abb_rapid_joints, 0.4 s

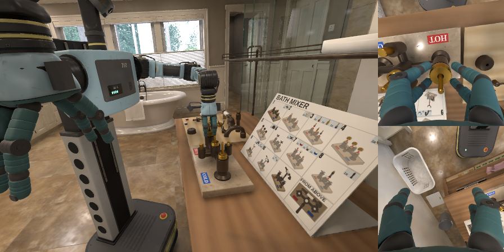R joints -37 85 63 116 -82 115 113, 345 -429 304, 0 0 -100, 0 100 0, 112, tips 19 -66 131, 19 66 131, -19 66 131, -19 -66 131. L joints 80 34 -88 102 81 -89 -6, 453 98 124, 0 1 -100, -28 96 1, 36, tips 18 26 131, 19 -26 131, -19 -27 131, -19 27 131. Torso joints 652. Base. Camera 586 -578 416, -30 89 -36, 95 29 -7
T_ROB_R: MoveAbsJ [-36.6,84.7,62.7,115.9,-82.1,115.2,113.4], vmax, fine, tool0;
T_ROB_R: g_MoveTo 111.7;
T_ROB_R: Set_thumb [18.6,-65.8,131.2];
T_ROB_R: Set_index [18.6,65.7,131.2];
T_ROB_R: Set_middle [-18.6,65.7,131.2];
T_ROB_R: Set_ring [-18.6,-65.7,131.2];
T_ROB_L: MoveAbsJ [79.5,34.5,-87.5,102.0,80.6,-88.6,-6.0], vmax, fine, tool0;
T_ROB_L: g_MoveTo 35.9;
T_ROB_L: Set_thumb [18.4,26.3,130.6];
T_ROB_L: Set_index [18.6,-25.8,130.7];
T_ROB_L: Set_middle [-18.6,-26.5,130.6];
T_ROB_L: Set_ring [-18.6,26.6,130.9];
Set_torso [652.2];
Set_base [0.0,0.0,0.0];

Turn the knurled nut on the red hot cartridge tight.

T_ROB_R: MoveAbsJ [-36.4,84.9,62.9,115.6,-81.8,115.5,113.5], vmax, fine, tool0;
T_ROB_L: MoveAbsJ [78.1,34.4,-85.5,102.0,79.8,-90.0,56.0], vmax, fine, tool0;
T_ROB_L: Set_thumb [18.9,26.1,130.5];
T_ROB_L: Set_index [18.6,-25.6,130.6];
T_ROB_L: Set_middle [-18.6,-26.7,130.5];
T_ROB_L: Set_ring [-18.6,26.5,130.4];
Set_torso [649.6];
Set_base [-0.1,-0.1,0.0];
